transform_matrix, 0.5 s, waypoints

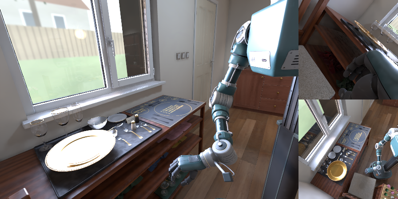R 390 152 737, 40 4 -92, 91 9 40, 25, tips 15 27 124, 21 66 125, 4 68 125, -12 69 122, -28 71 109. Base. Camera 391 605 1245, 20 -93 -31, -98 -19 -7
matrix: -0.100 0.911 0.399 0.390 0.995 0.092 0.038 0.152 -0.003 0.401 -0.916 0.737; gripper: 0.025; thumb: 0.015 0.027 0.124; index: 0.021 0.066 0.125; middle: 0.004 0.068 0.125; ring: -0.012 0.069 0.122; little: -0.028 0.071 0.109
base: 0.000 0.000 0.000

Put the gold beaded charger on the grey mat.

matrix: -0.183 0.678 0.712 0.567 0.983 0.129 0.130 0.071 -0.004 0.723 -0.691 0.821; gripper: 0.027; thumb: 0.015 0.025 0.125; index: 0.021 0.068 0.125; ring: -0.012 0.070 0.122; little: -0.027 0.071 0.109
